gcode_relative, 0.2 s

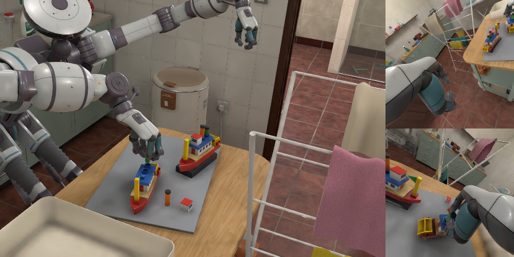R 705 -231 118, 9 -2 -100, 97 -23 9, 3, tips 24 39 133, 27 70 135, 9 56 78. L 744 499 306, 0 0 -100, -82 57 0, 13, tips 24 -35 133, 26 -81 135, 9 -54 93. Camera 1316 -1270 891, -36 80 -48, 90 44 7

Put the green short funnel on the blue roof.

T1 G91 G1 X1.5 Y-1.2 Z-3.3 A-0.2 B0.4 C0.0 S0.0
T2 G91 G1 X0.0 Y0.1 Z0.0 A0.0 B0.0 C0.0 S12.7
